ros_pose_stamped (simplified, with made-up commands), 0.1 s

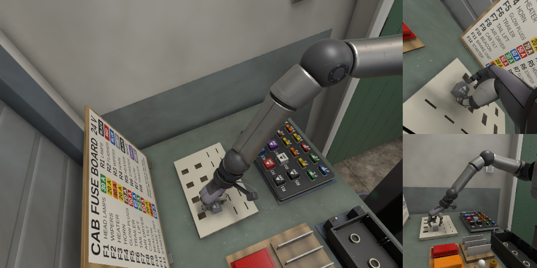R 640 -187 54, 0 0 -100, 100 2 0, 22, tips 13 15 104, 13 63 105, 5 36 62, -9 34 55. Base. Camera 643 93 737, -7 -64 -77, -92 33 -19
pose: {position: {x: 0.6399, y: -0.1873, z: 0.0535}, orientation: {x: 0.700, y: 0.714, z: 0.000, w: 0.001}}
gripper: {position: 0.0223}
thumb: {thumb_x: 0.0126, thumb_y: 0.0147, thumb_z: 0.1042}
index: {index_x: 0.0128, index_y: 0.0628, index_z: 0.1051}
middle: {middle_x: 0.0054, middle_y: 0.0363, middle_z: 0.0620}
ring: {ring_x: -0.0088, ring_y: 0.0338, ring_z: 0.0555}
base: {forward: 0.0000, left: 0.0000, turn_left: 0.000}

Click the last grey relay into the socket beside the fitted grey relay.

pose: {position: {x: 0.6397, y: -0.1874, z: 0.0433}, orientation: {x: 0.700, y: 0.714, z: 0.000, w: 0.001}}
gripper: {position: 0.0162}
thumb: {thumb_x: 0.0126, thumb_y: 0.0190, thumb_z: 0.1041}
index: {index_x: 0.0128, index_y: 0.0596, index_z: 0.1051}
middle: {middle_x: 0.0054, middle_y: 0.0364, middle_z: 0.0621}
ring: {ring_x: -0.0087, ring_y: 0.0338, ring_z: 0.0556}
base: {forward: 0.0001, left: 0.0001, turn_left: 0.000}
